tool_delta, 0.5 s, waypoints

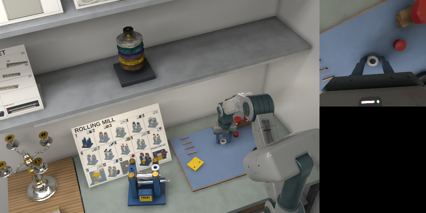R 234 1394 1223, -1 100 0, 100 1 3, 47. Base. Camera 1417, -4 68 73, 100 6 0

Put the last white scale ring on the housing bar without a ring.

R500500491500500500475 B500500500
